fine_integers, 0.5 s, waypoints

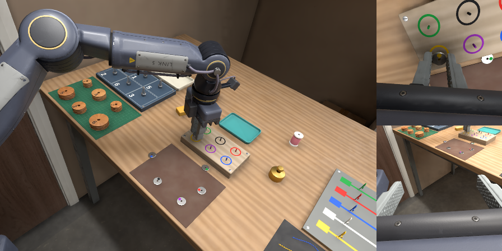R 463 -26 147, -20 94 -26, 98 22 2, 110. L 498 550 50, 0 0 -100, 51 -86 0, 21. Camera 471 54 536, 0 73 -69, 99 11 12
46273,-2564,14730,-12008,-15274,-9531,11000,49806,55024,5013,30246,8375,-37,2110

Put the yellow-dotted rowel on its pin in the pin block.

46260,-2609,14710,-12009,-15269,-9536,11000,49772,55064,3969,30265,8388,65,1267
